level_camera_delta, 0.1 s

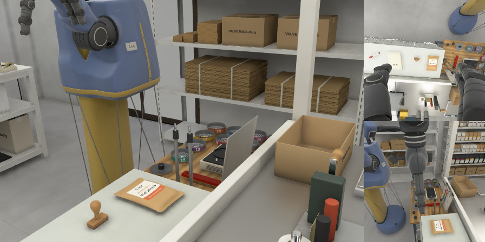R -356 101 1050, 4 100 0, 53 -2 85, 152, tips 0 -92 177, 15 90 178, -15 90 178. Base. Camera 1556, -1 36 93, 100 4 0

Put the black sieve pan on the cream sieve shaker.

R491506501500499499500t500500500i500500500m500500500 B500500500
